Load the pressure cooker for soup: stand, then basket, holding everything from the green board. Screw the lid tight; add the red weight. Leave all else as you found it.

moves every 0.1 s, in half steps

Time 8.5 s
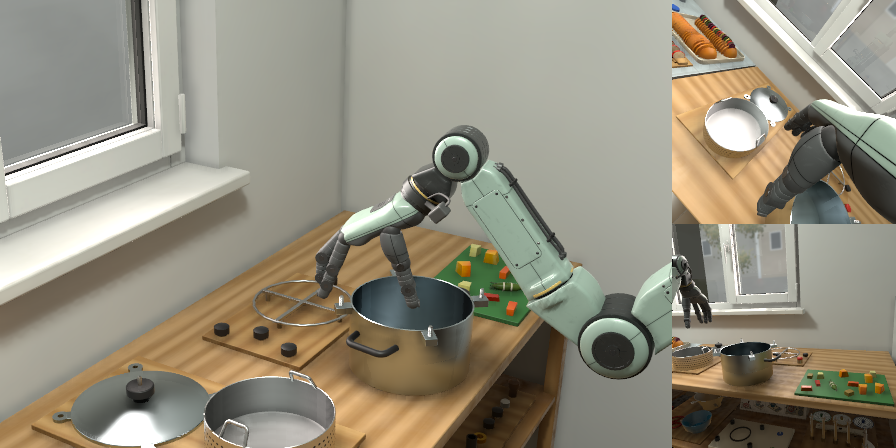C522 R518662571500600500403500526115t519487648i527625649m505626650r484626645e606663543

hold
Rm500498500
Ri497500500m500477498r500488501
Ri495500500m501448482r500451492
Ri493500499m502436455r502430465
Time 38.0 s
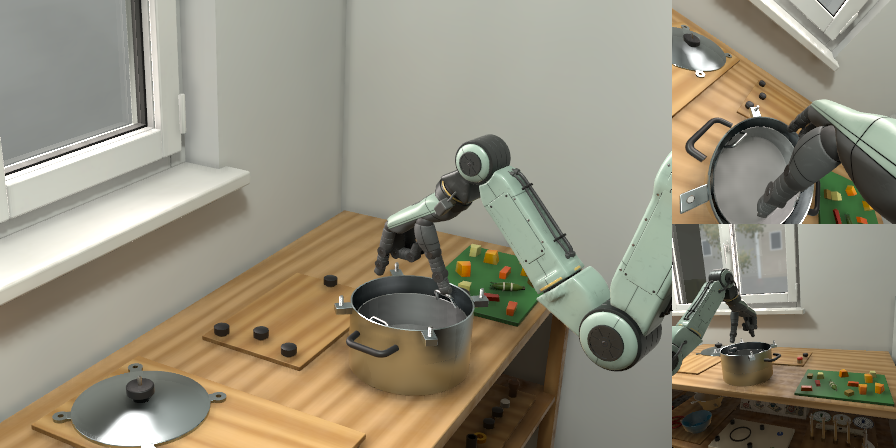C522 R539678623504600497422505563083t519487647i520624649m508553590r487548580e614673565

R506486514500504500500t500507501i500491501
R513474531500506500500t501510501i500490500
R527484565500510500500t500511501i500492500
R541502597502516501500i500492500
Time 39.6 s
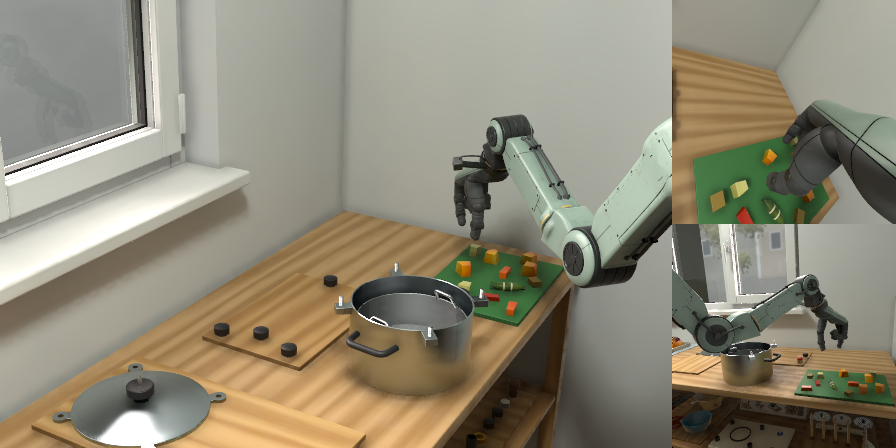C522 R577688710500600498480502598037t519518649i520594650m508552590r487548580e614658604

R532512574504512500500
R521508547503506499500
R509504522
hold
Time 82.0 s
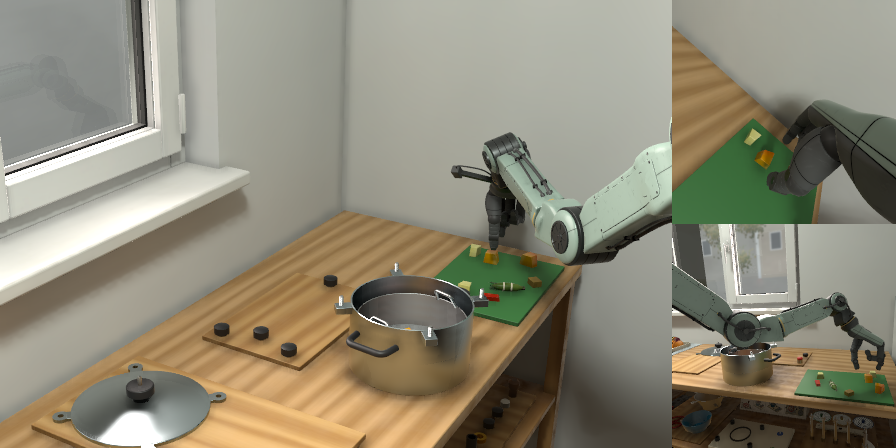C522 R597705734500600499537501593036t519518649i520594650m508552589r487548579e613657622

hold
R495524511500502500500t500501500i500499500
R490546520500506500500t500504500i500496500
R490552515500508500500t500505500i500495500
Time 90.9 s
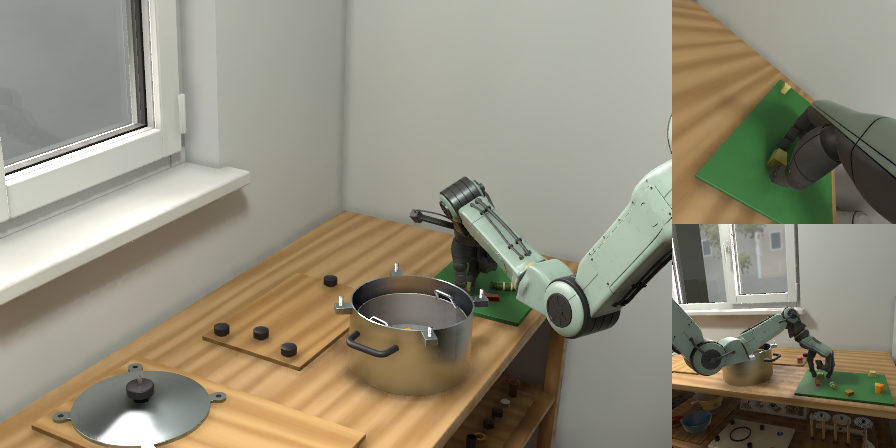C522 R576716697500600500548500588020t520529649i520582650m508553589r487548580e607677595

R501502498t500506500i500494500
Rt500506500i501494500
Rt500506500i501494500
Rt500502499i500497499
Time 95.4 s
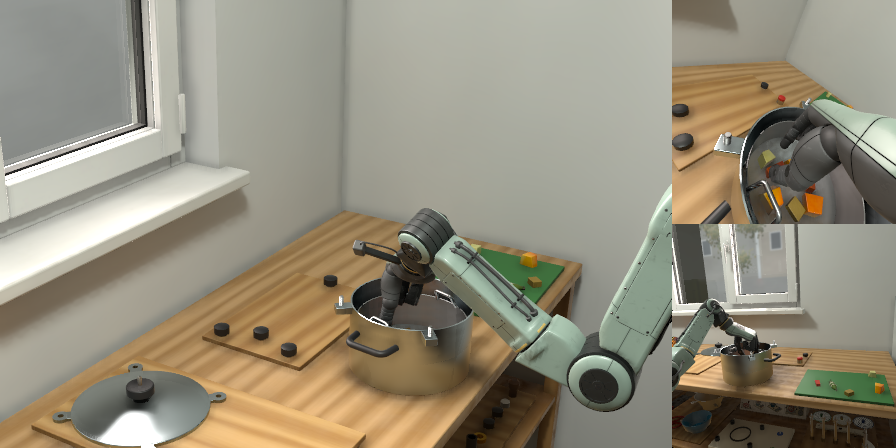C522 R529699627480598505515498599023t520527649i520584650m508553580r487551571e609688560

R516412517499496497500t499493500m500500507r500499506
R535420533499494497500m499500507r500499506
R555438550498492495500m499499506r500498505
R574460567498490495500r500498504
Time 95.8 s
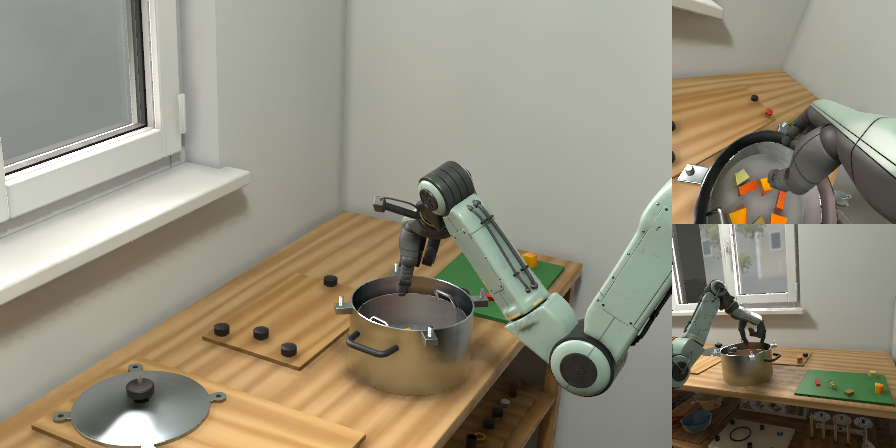C522 R539683636482598504510498600031t519522649i520590650m508552588r487549578e604685567

R586480577498488495500m500500502
R591500582499486493500
R591512582501486494500r500500501
R589520581501486494500
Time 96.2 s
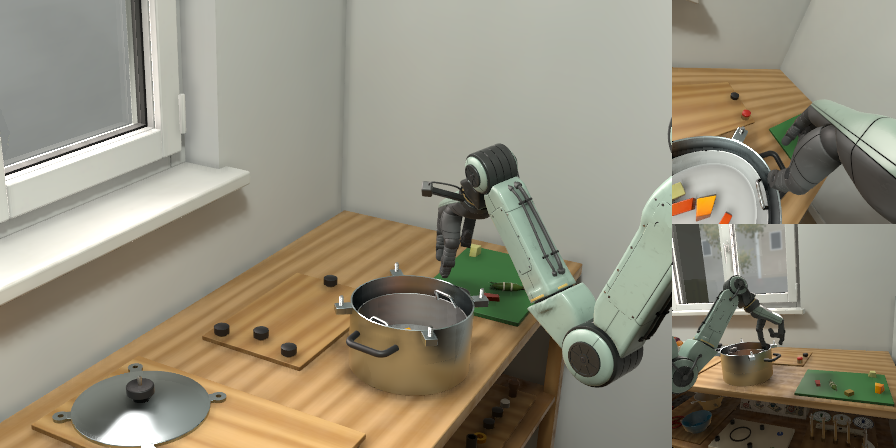C522 R559684654486599501498499600031t519522649i520591650m508552589r487548580e611686574

R589526581501486494500
R587530580502486492500
R587532580502486492500
R587534580502486492500
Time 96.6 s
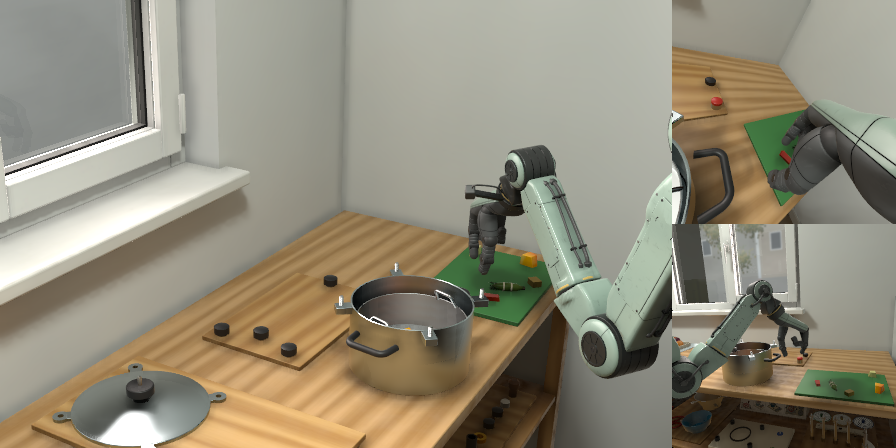C522 R579690671492600499487500599031t519522649i520591650m508552589r487548580e619686579

R587534580502486492500
R587534580503486495500
R587534580503488495500
R587534580503490495500
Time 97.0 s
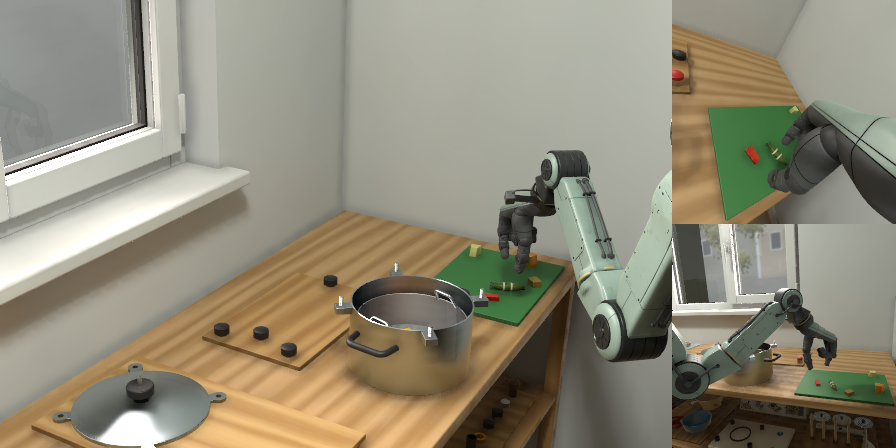C522 R599698689496600499476500597031t519522649i520591650m508552589r487548580e625684587

R585534579503490495500
R578530571503492495500
R566526560503494495500
R545518543502496496500
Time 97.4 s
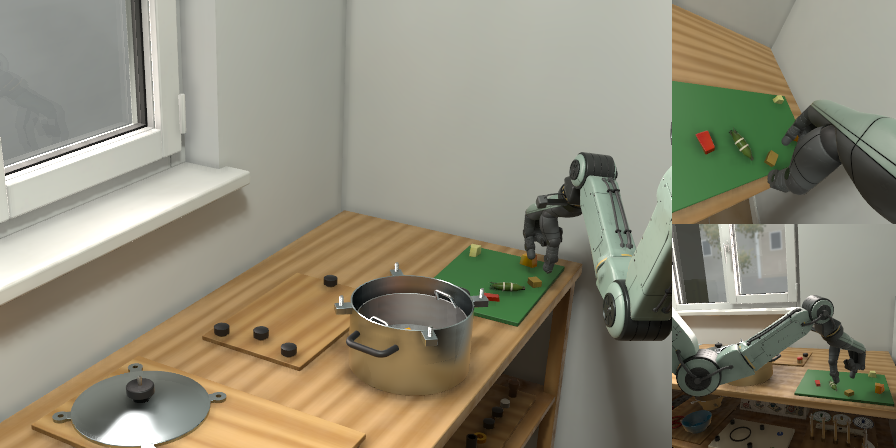C522 R615704704500600499470501595031t519522649i520591650m508552589r487548580e631680596

R525510526
R510504512
hold
hold
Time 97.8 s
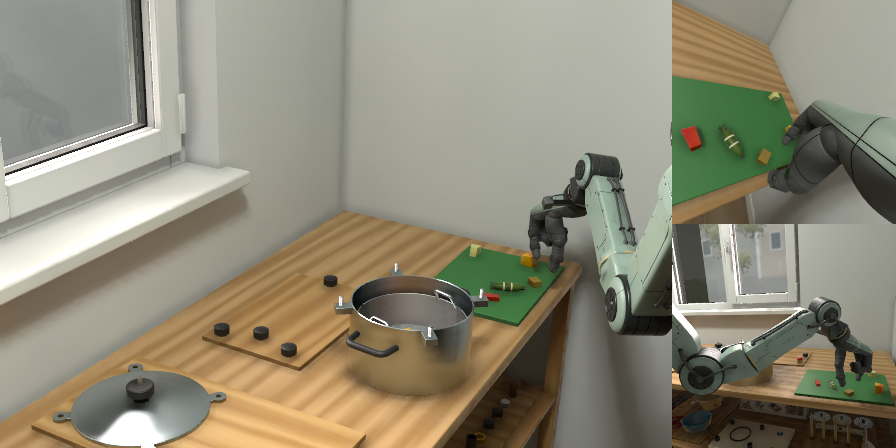C522 R618705706500600500470500595031t519522649i520591650m508552589r487548580e632678599

hold
hold
R487524504500498500500t500504500i499495500
R475546510t500505500i500494500
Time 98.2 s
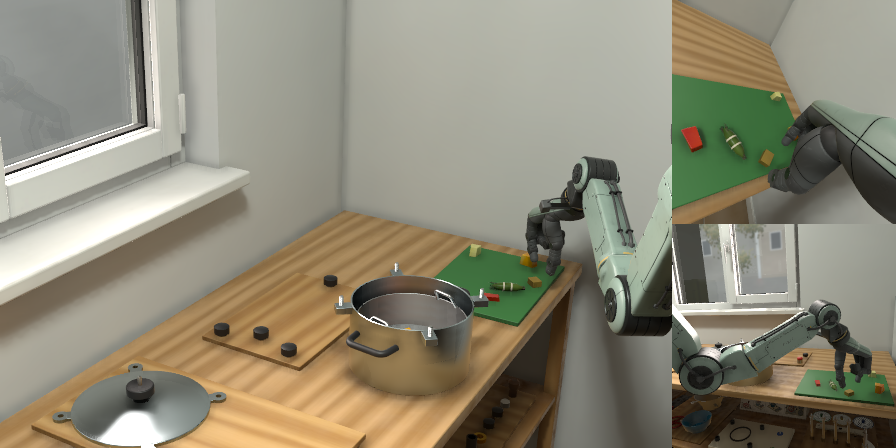C522 R616709707500600500469500595028t519523649i520588650m508552589r487548580e632678598

R478552507t500505500i500494500
R490544502t500504500i501493500
R498528499t500504500i500493500
R500512500t500504500i500493500
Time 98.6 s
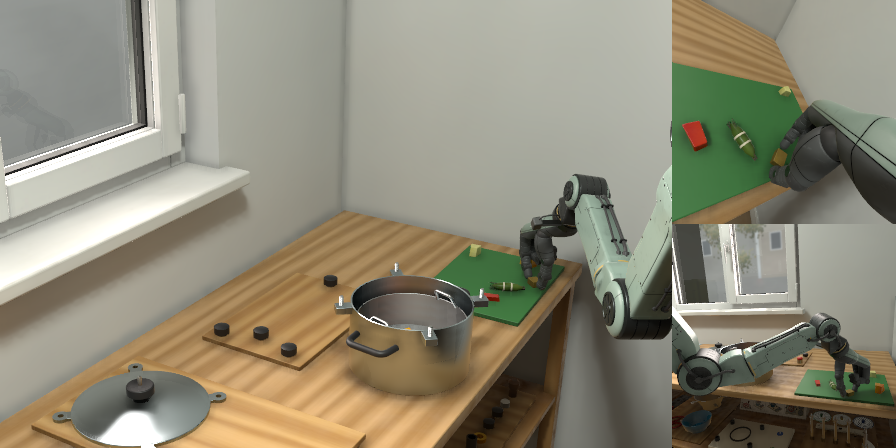C522 R614716707500600500469500595019t519529649i520580651m508552589r487548580e631679597

Rt500504500i501493500
R500502500500498500500t500504500i501493500
Rt500505500i501492500
Rt500505500i501492500
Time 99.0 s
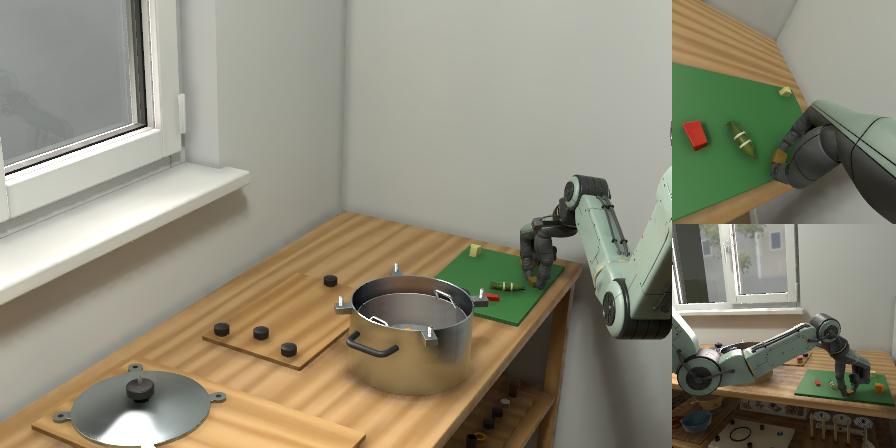C522 R613716708500600500468500595012t519532649i521574651m508553589r487548580e631679597

Rt500503499i500495498
Rt501507498i501492497m500500498r500500498
Rt501511497i502489496m500500496r500500496
hold
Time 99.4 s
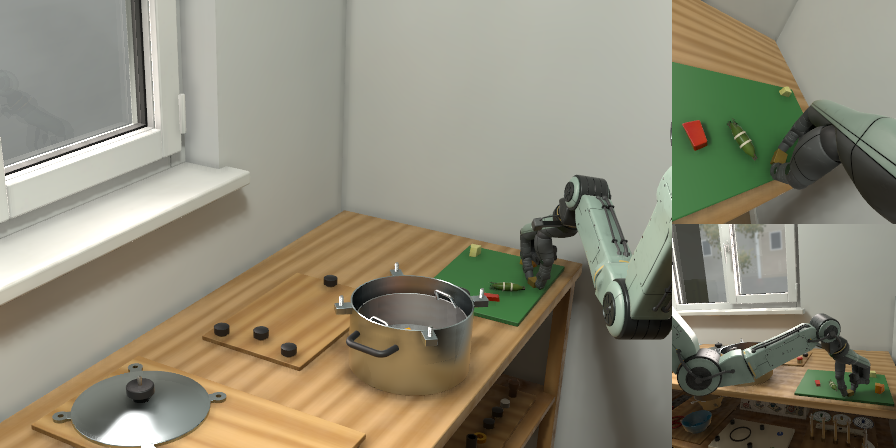C522 R614717708500600500468500595011t519533649i521573651m508553586r487548577e631679597

Rt501512497i502488496m500500496r500500496
Rm500500496r500500497
R500498500t501511498m500500496r500500497
R497480496m500500496r500500497
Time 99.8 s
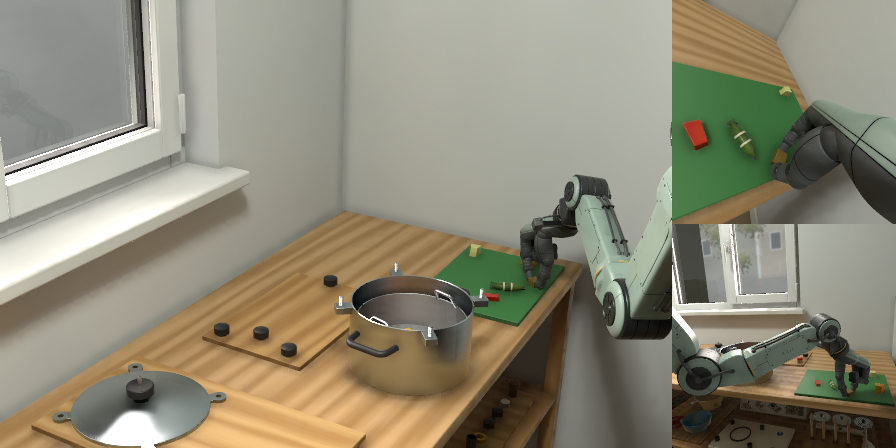C522 R614716707500600500468500595011t519533649i521572650m508553582r487549573e631679597

R493456492500498500500
R477432475500494500500m500500496r500501497
R458420454500492500500
R440424433500490500500m500501497r500501497
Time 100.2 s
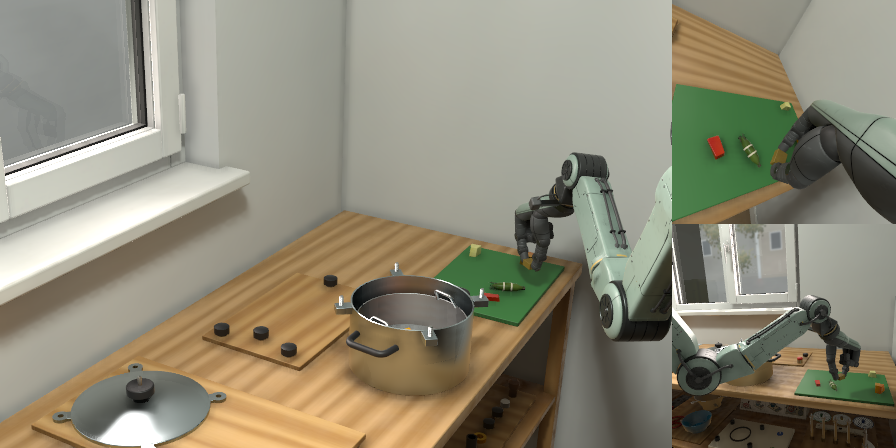C522 R607701700500600501464499593011t519532649i521572650m508553578r487549570e630680596

R428436421498488499500
R423450414497486501500m500501498r500501498
R419456412497484501500
R418462409497484501500t502512497r499502499
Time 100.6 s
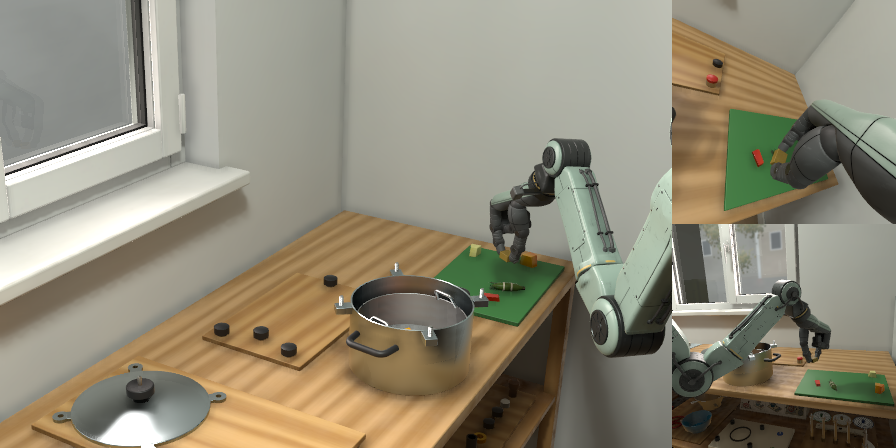C522 R590690681500600501455499589012t519532649i521572650m508554575r487551568e625683589

R416466408497482501500
R416472406497482501500
R415474407497482501500
R416476406497482501500
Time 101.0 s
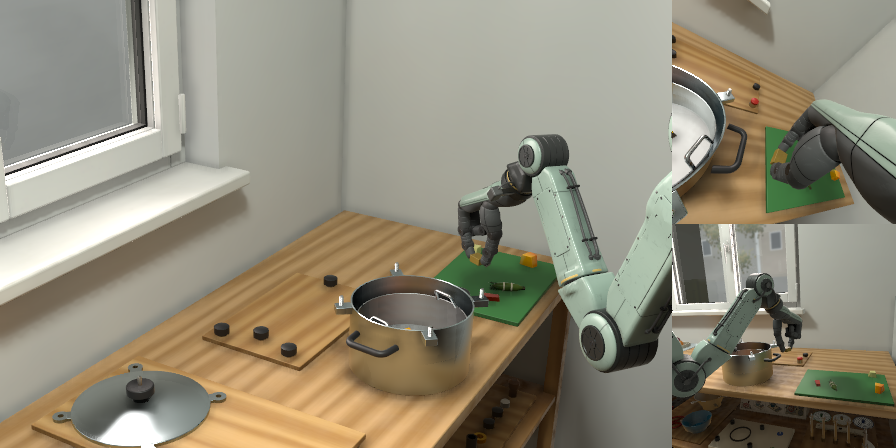C522 R572684661500600501443500582012t519533649i521572650m508554575r486552567e619685582

R417476407497482501500
R416480406497482501500
R414484405497482501500
R414490405497482501500
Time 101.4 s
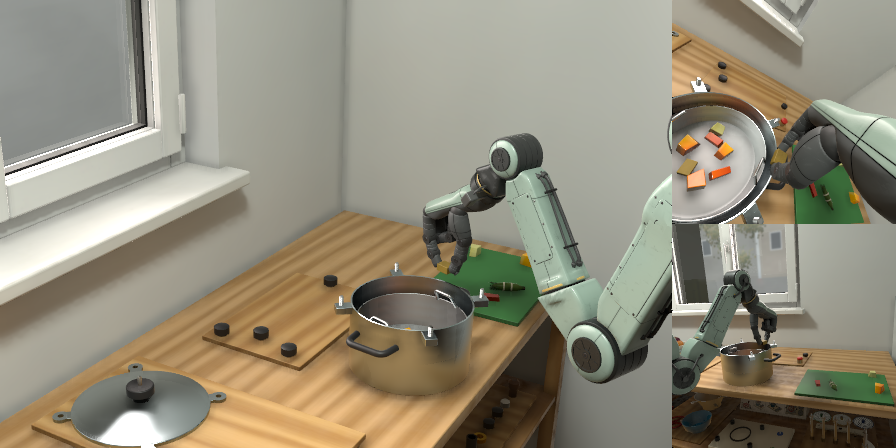C522 R553679640500600500433500574012t520533649i521572650m508554575r486552567e613686576

R415498407499484502500
R416512408499484502500
R420528410499486502500
R435550425497488501500
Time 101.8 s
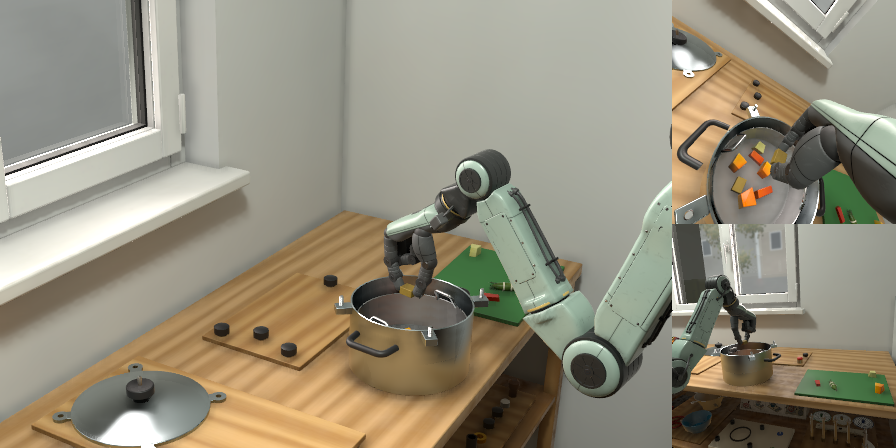C522 R536684621500600500426500567012t520533649i521572650m508554575r486552567e609687568

R450570443497490501500
R470582467499492502500
R486584484
R496564494499498502500
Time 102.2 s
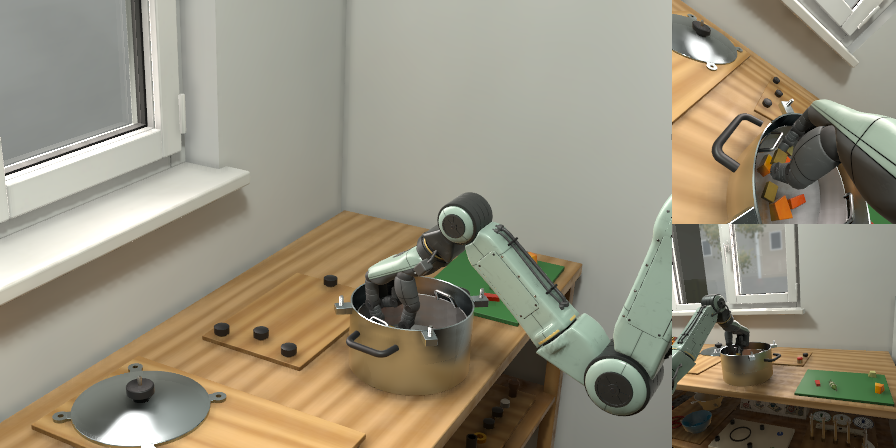C522 R530701614501600500422501563012t520533649i521572650m508554575r486552567e616689560

R498538499
R500518500
hold
Ri501489497
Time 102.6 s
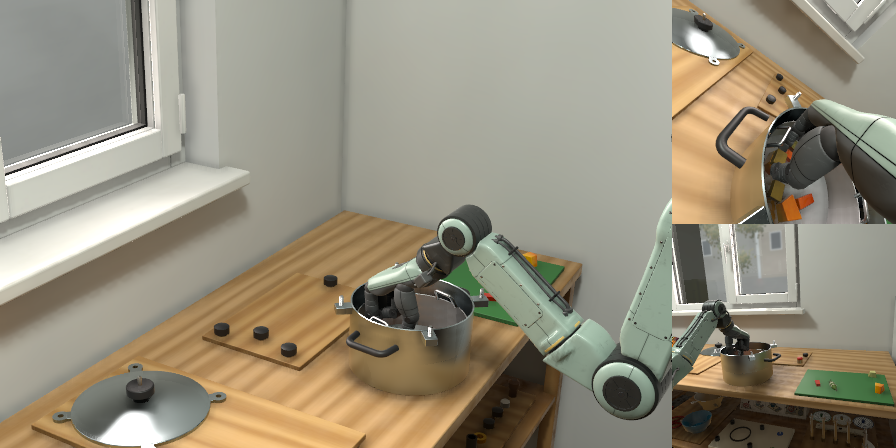C522 R530704614500600500422500563012t520533649i521572650m508554575r486552567e619690558

hold
Rt501509498i501492498
R499502502t501503499i501497499
Rt500499500i500500499
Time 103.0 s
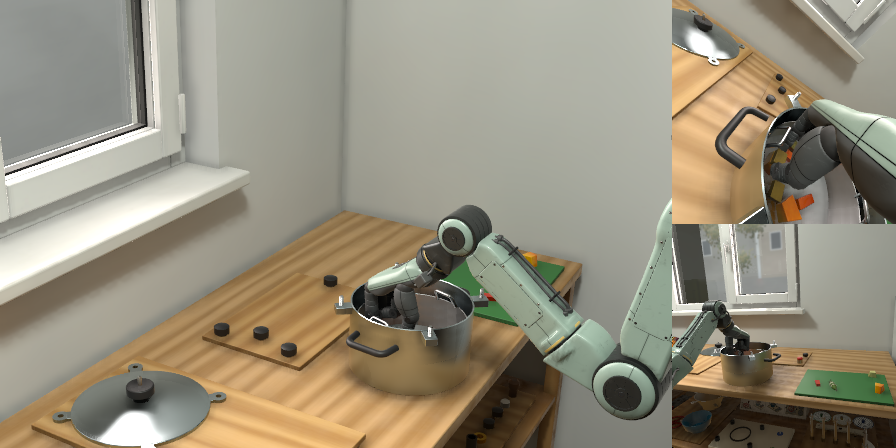C522 R530704614500600500422500563013t520532649i521573651m508554575r486552567e619690558

Rt500499500
Rt500499500i500501500
Rt500499500
R500494500t500497500i500503500
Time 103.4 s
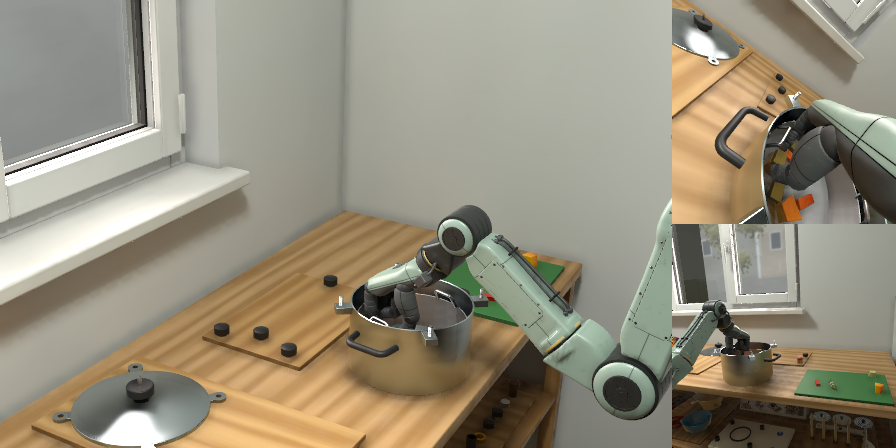C522 R530704614500600500422500563015t519530649i521575650m508554575r486552567e619690558

R500476500t500494500i499508500m500498503r500498504
R502454501t500492500i498512500m500499505r501497507
R504430509501498498500t500491500i498513500m500499510r501497508
R508414520504498497500t500492500i499510500m500499509r500499507
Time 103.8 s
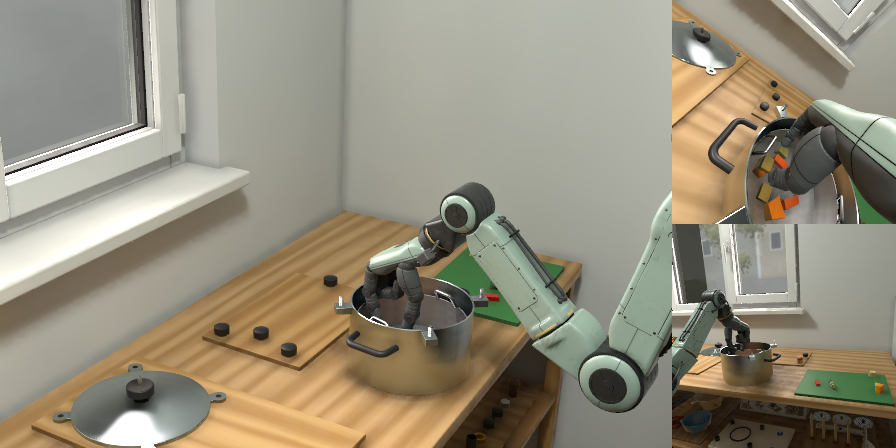C522 R531692615500600501422500562030t519521649i519588650m508552583r487549575e614689561

R519414546504496496500t500495500m500500507r500500505
R531430572505496494500t500499500m500500504r500500504
R542452595508496493500t500501500
R547472607509494491500m500500502
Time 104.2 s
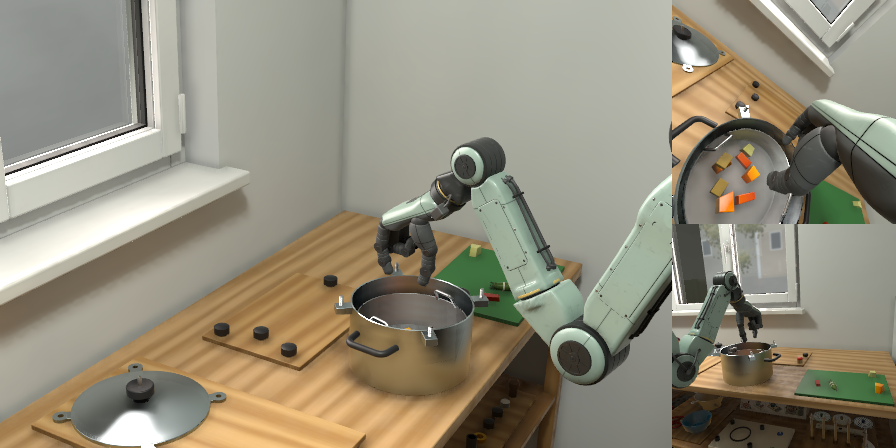C522 R538679633504600506420500560034t519519649i519592650m508552589r487548579e606684573

R549490610509494491500
R550504613511494492500
R550512613513494493500
R549518612513494493500
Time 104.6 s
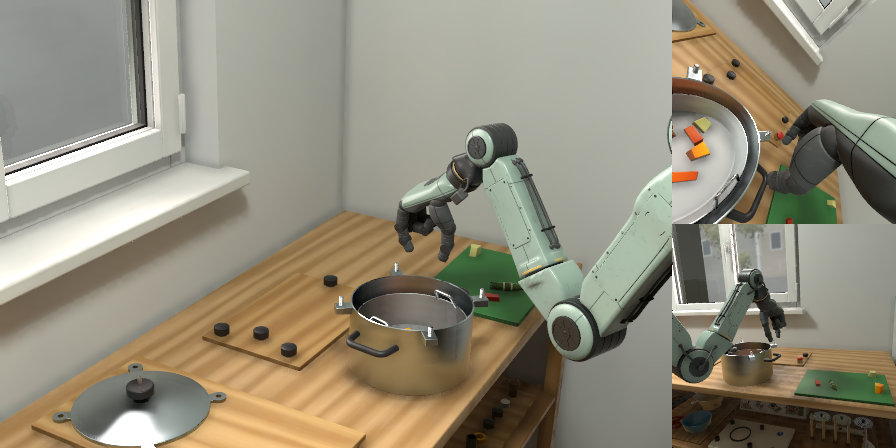C522 R549679658510599513417501556034t519519649i519592650m508552589r487548580e607681585

R549524610513494491500
R549526610515494492500
R548526609514494494500
R548526609514492494500
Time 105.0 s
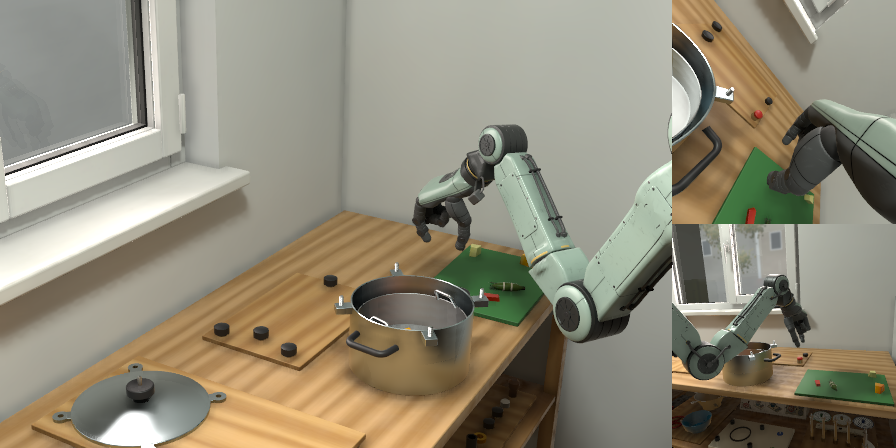C522 R561685683514596523414501551034t519519649i519592650m508552589r487548580e611678594

R549526610515492492500
R549526610515494492500
R549528610514494494500
R548528609514494494500
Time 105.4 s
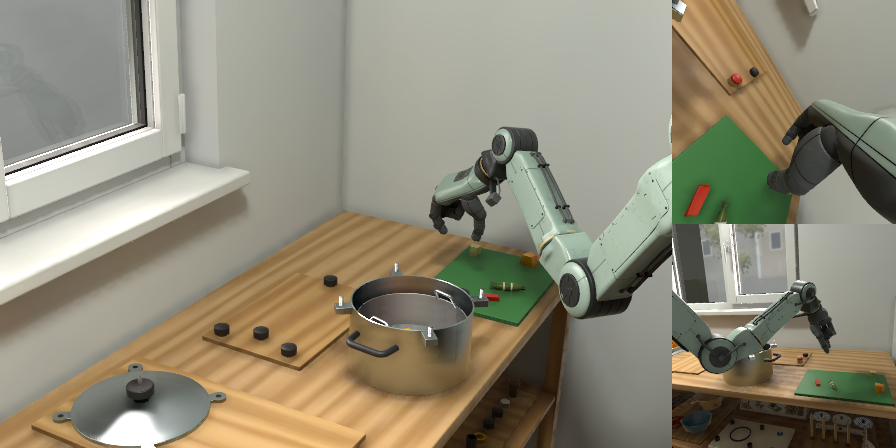C522 R572691708518593533411501546034t519519649i519592650m508552589r487548580e614673604

R548528609513494496500
R548530609513494496500
R545532601513494496500
R540530594511496496500
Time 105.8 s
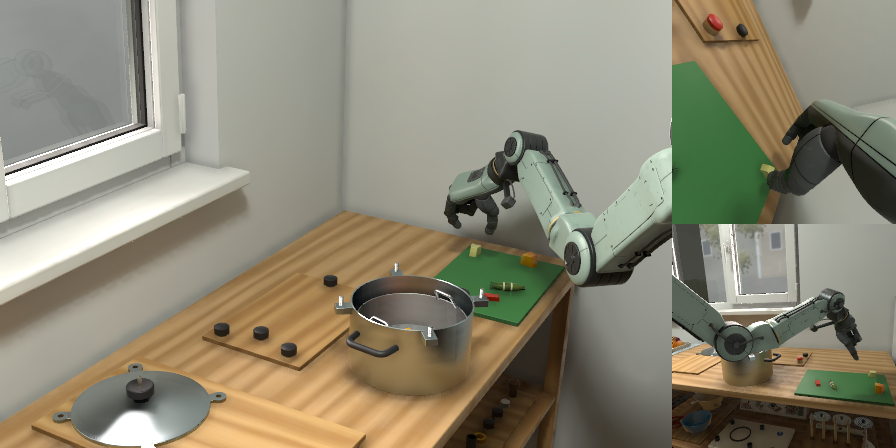C522 R583697732520589541410501543034t519519649i519592650m508552589r487548580e618664616

R534530582510498498500
R528530573507496499500
R525530557505498498500
R513524536505498498500
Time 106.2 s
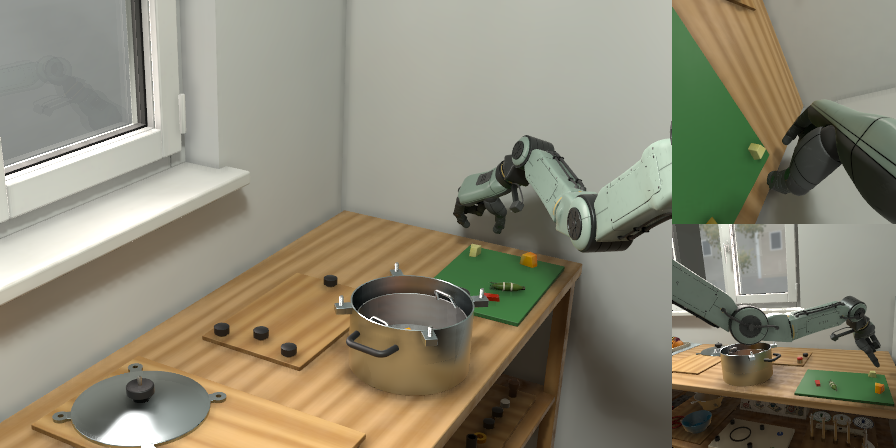C522 R590703747521587544409501541034t519519649i519592650m508552589r487548580e620653627

R503520515
hold
hold
hold
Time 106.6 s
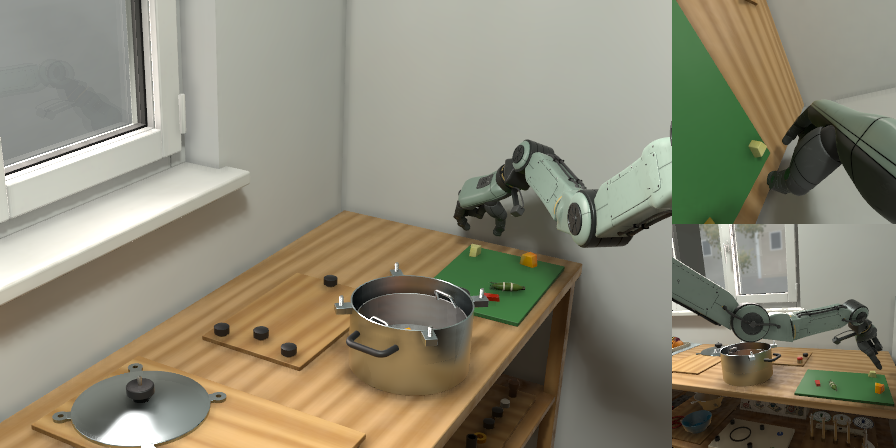C522 R590705748521587545409500541034t519519649i519592650m508552589r487548580e621652629

hold
hold
R488522494t500501500i500497500
R477544488500502500500t500505500i500494500
R480552490i500494500
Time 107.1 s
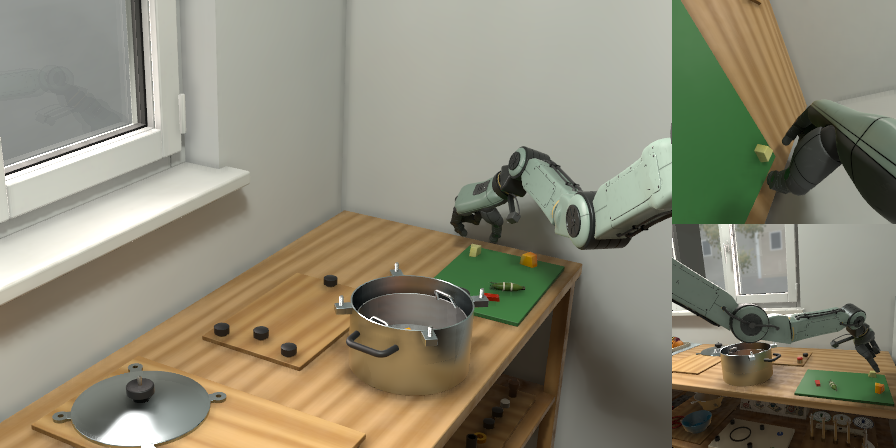C522 R587710747521587545409500541031t519521649i519590650m508552589r487548580e619653628

R490544497502502501500t500505500i500494500
R498528499t500504500i501493500
R501512498500500500500t500504500i501493500
Rt500504500i501493500
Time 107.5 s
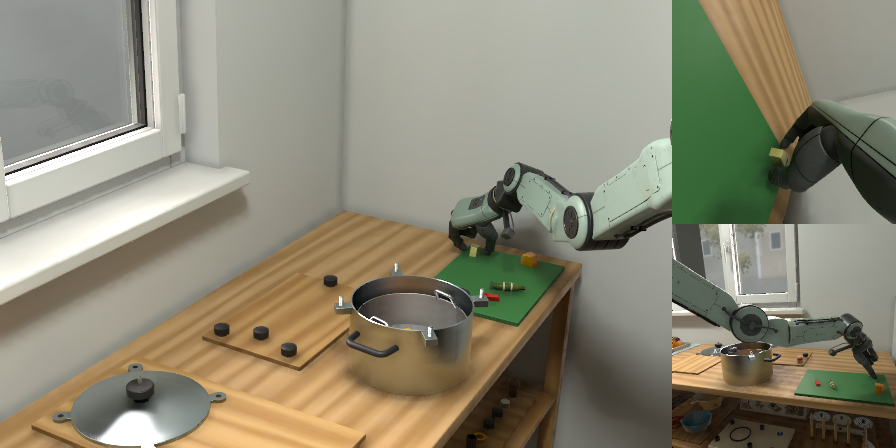C522 R586717746521587545409500542022t520526649i520582650m508552589r487548580e619652628

Rt500504500i501494500
Rt500505500i501494500
R500502500t500505500i501494500
Rt500505500i500494500
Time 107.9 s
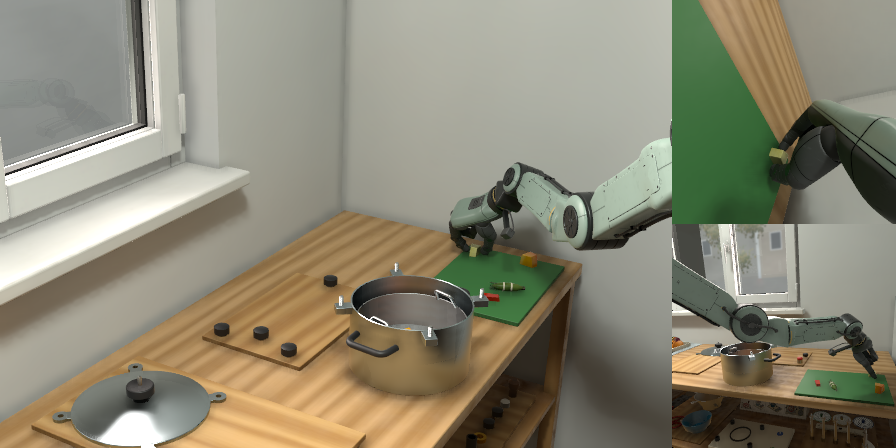C522 R586717746521587545409500542013t520532649i521575651m508552590r487548580e619652628

Rt500505500i500493500
Rt500505500i501493500
Rt500503499i501495498
Rt500507498i501492497m500500498r500500498
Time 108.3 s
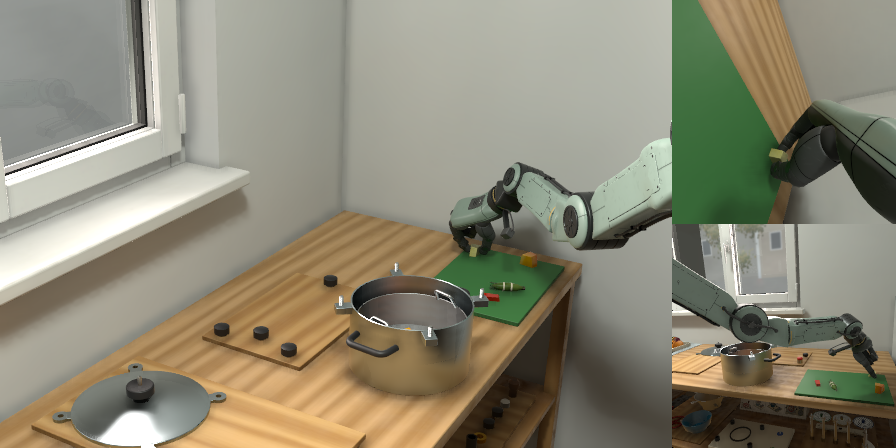C522 R586716746521587546409500542009t520534649i521571651m508552590r487548580e619652628

Rt501511497i502489496m500499496r500500496
hold
Rt501512497i502488496m500500496r500500496
R500498500m500500496r500500497
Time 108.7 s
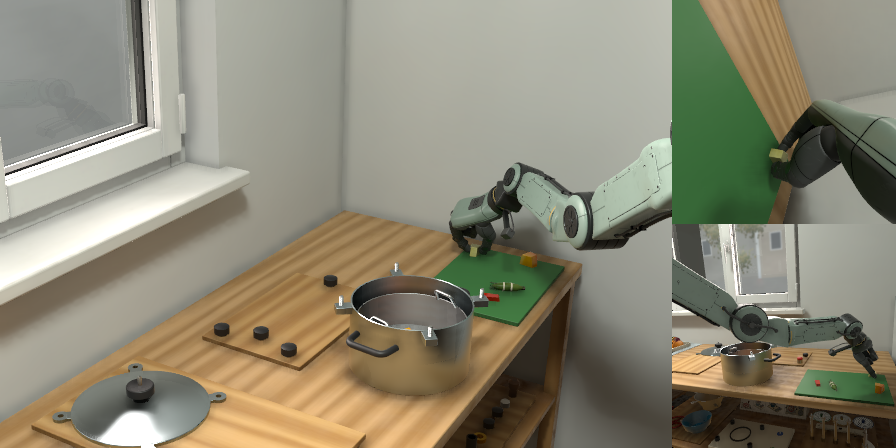C522 R586717746521587546409500542007t519535649i522571651m508552585r487549575e619652628

R499480497m500500496r500500497
R496458494500502500500t502509498i502490497m500500496r500501497
R490444479497504501500t502506499i501493498m500500496r500501497
R485440463497506501500i501494498m500501497
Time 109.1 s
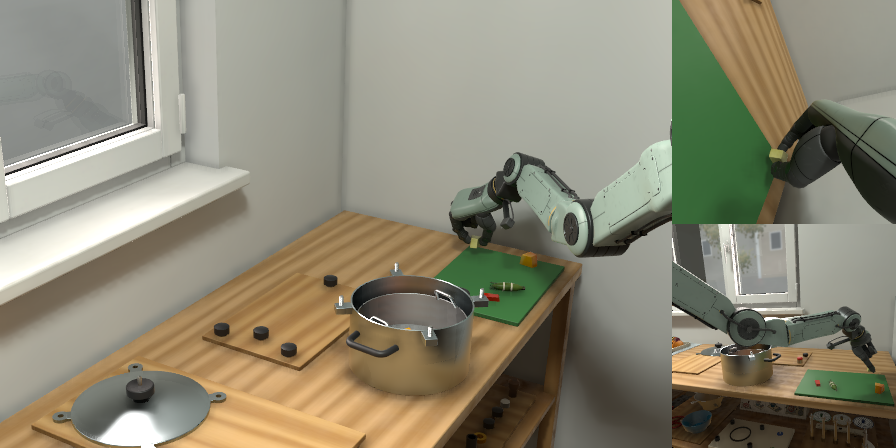C522 R585709744521587544410500543008t520534649i522570651m508552580r487549571e618656625

R481442452497506501500t501508499i501492498r500501498
R476448441495506502500t501509498i501491498m500501498
R470452431495508502500t501510497i501490497m500501498r500501498
R466454418493510501500t501511497i501489496r500501498
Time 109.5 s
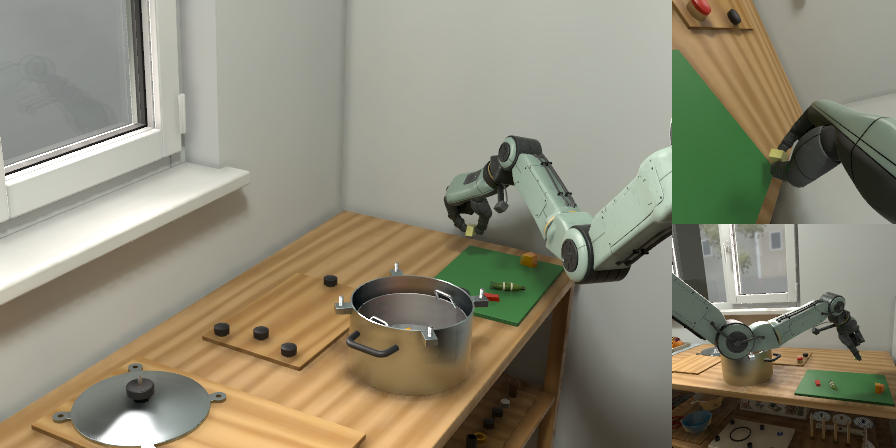C522 R580697731522588541412500548008t520535649i521571651m508553577r487550569e616664616

R459456403492512503500i502488496m500501499
R457460395491514504500t501512497
R456466392489516504500m500500499
R454468392489516504500
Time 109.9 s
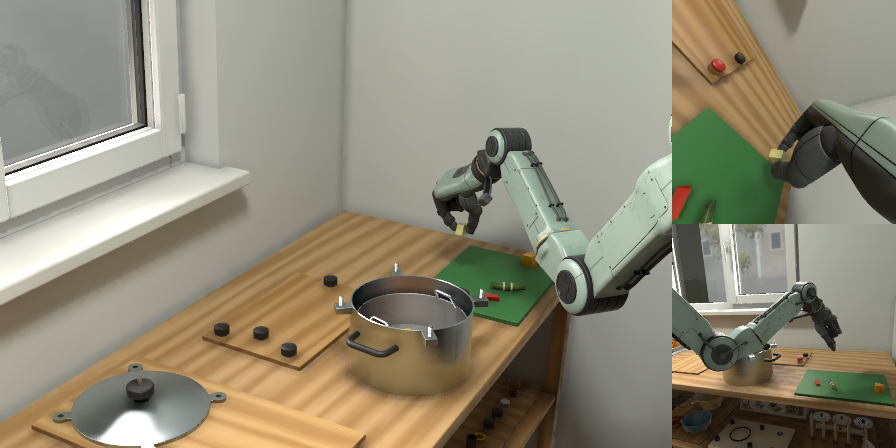C522 R571688708523591534417500556009t519535649i522570651m508554576r487551568e612673604

R455472390491516504500
R455474390491516504500
R455476390488516505500
R455478390488516505500
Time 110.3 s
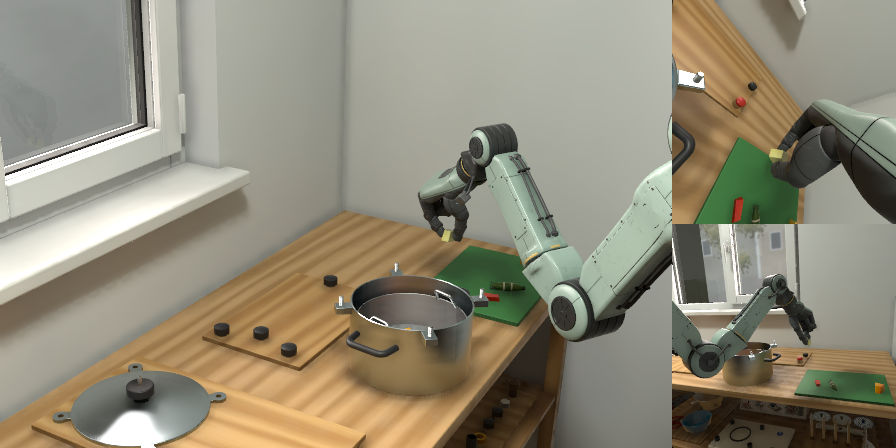C522 R561682683523594526425500566008t519535649i522570651m508554576r487551568e608678593

R453482389491516504500
R454488387491516504500
R454494387491514504500
R453508389493512505500
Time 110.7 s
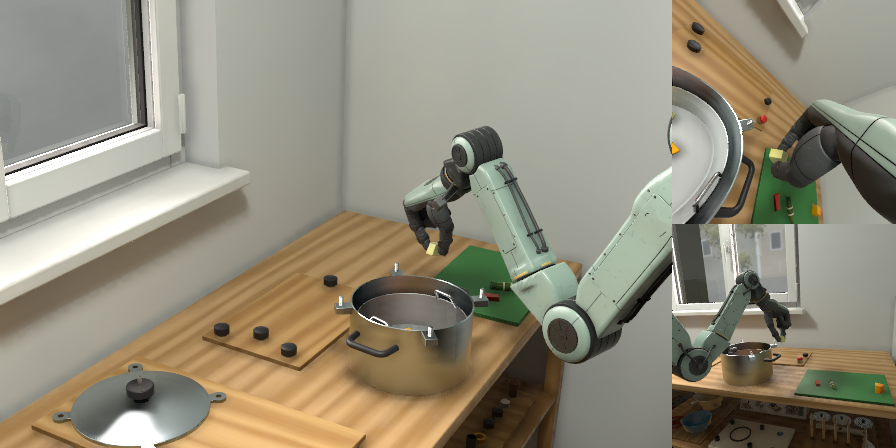C522 R551679658521596518433501574008t519535649i522570651m508554576r487551568e604681582

R456522392493512505500
R462542407493510505500t502511498
R470562426494508504500
R480578452495508502500
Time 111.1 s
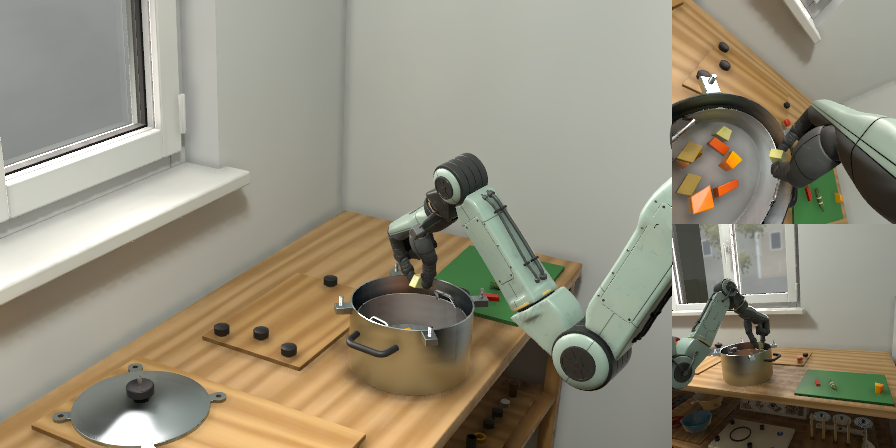C522 R543688638519597512439502579008t520535649i522570651m508554576r487551568e607686569

R490584475496506503500
R496570489
R499546497
R500522500
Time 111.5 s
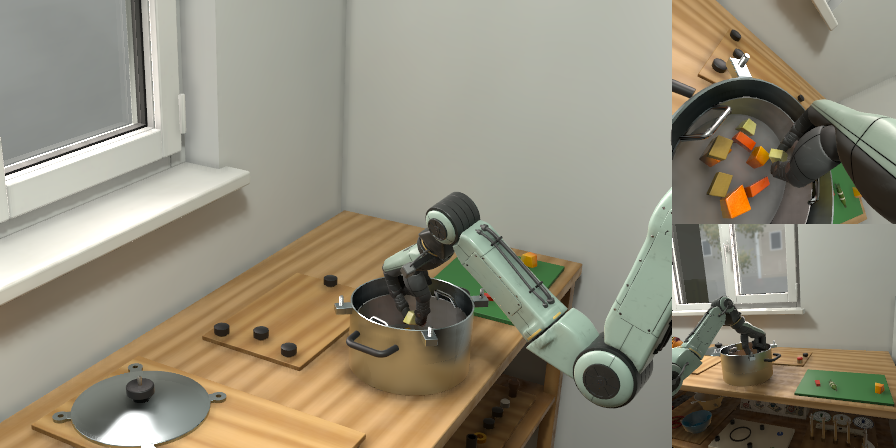C522 R541703634518598510441502581008t520535649i522570651m508554576r487551568e613688563

R500508500t502508498i501492498
Rt502505499i500495499m500500501r500500501
Rt502506499m500499503r500499502
Rt501505499m500500502r500499503
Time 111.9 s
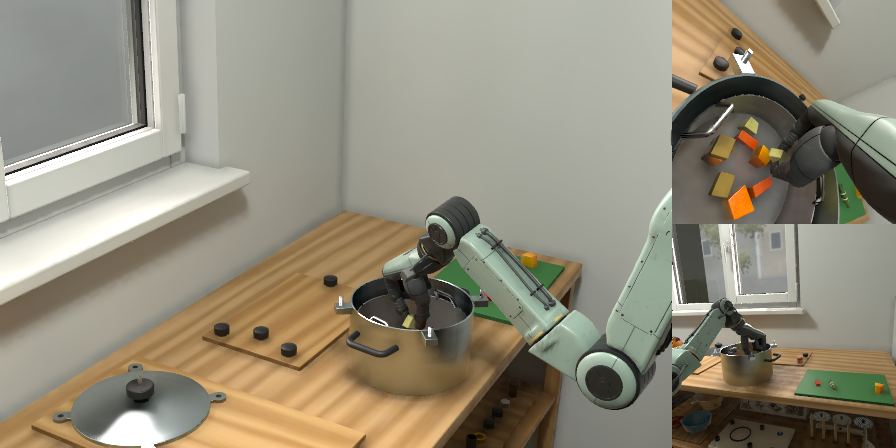C522 R541704634518598510441502581009t521535649i521571651m508553577r487551569e613688563

R500500500t500503499i500497499r500500501
R500502500t499500500i501500500m500501498r500501498
hold
Rt500499500i500501500
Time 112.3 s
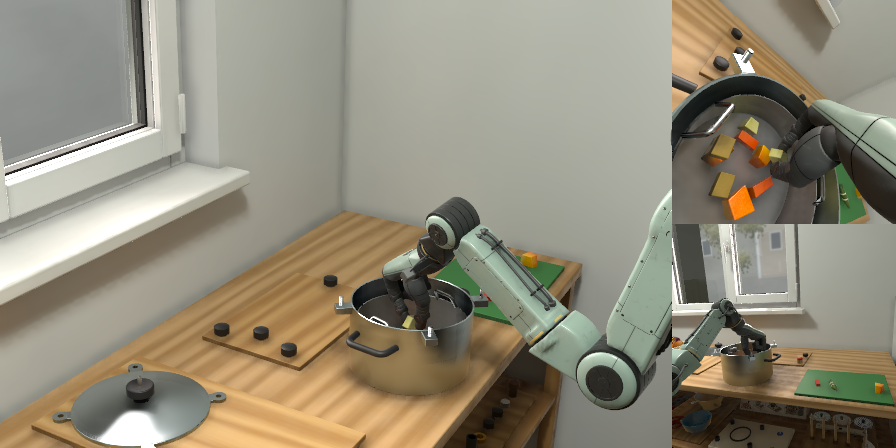C522 R541704634518598510441502581011t520534649i522572651m508554577r487551568e614688563

Rt500499500
R500498500t500498500i499502500
R500484500t500495500i499505500m500499501r500499501
R500462500t500493500i499510499m500499506r500498506
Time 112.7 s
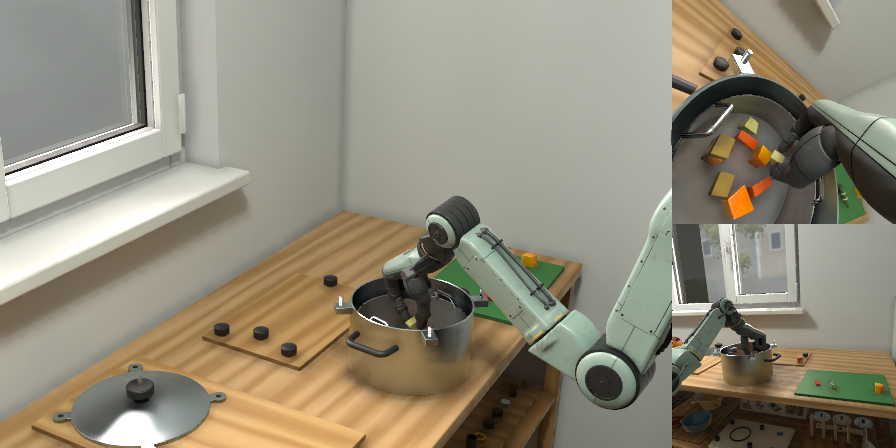C522 R541703634518598510441502581014t520531649i521574651m508554576r487551568e613688563

R503434504t500491500i499512499m500500506r500497508
R507408508499500502500t500490500i499512499m500500505r500498508
R518398522t500490500i499511500r500500506
R531404540497498501500t500489500i500510500m499499506r500500504
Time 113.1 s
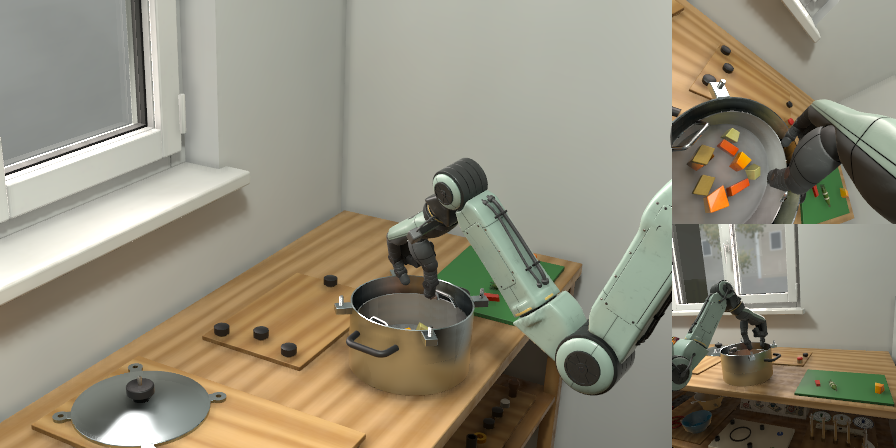C522 R543685636517598511441501581032t520520649i520589650m508553583r487548577e606685570

R546422559496498503500i500508500m499499506
R560448577496498503500t500497500m500500505
R569474589496498503500
R576496594497498505500t500502500m500500501
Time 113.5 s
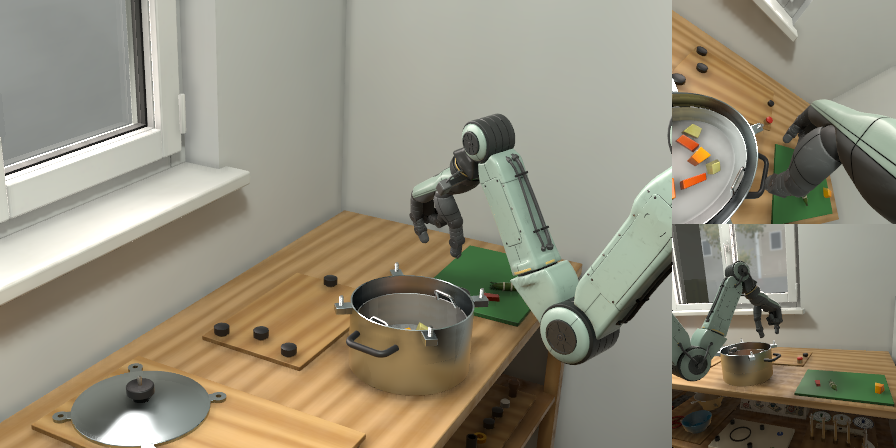C522 R555673652514599508439502579043t520513649i520597650m508553589r487548579e604681584

R578514598497496505500
R578526598497496505500
R576534597497498505500
R573538595500498504500
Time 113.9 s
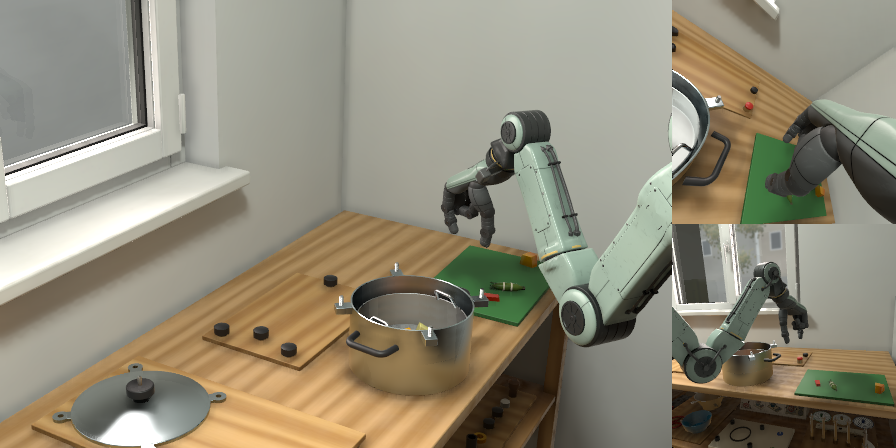C522 R572678674510599505437502578041t520515649i520597650m508552589r487548579e614679594

R574540593500498504500
R574542593497498505500
R574542593497498505500
R573544595500498504500
